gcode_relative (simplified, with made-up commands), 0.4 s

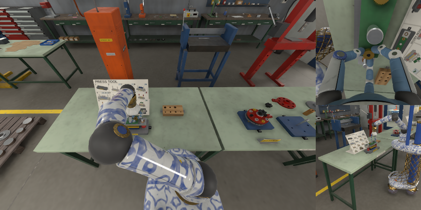R 415 305 989, 0 0 -100, 94 -35 0, 22, tips 0 -18 145, 19 6 145, -13 13 145. Base. Head 0 50. Camera 17 151 1604, 65 0 -76, 0 -100 0

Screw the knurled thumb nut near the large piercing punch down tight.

G91 G1 X-0.7 Y-0.1 Z-0.5 A-0.1 B0.2 C-26.9 S6.4
M100 (thumb) 0.0 5.3 -3.4
M100 (index) -8.3 -0.8 -6.1
M100 (middle) 3.3 -7.4 -5.8
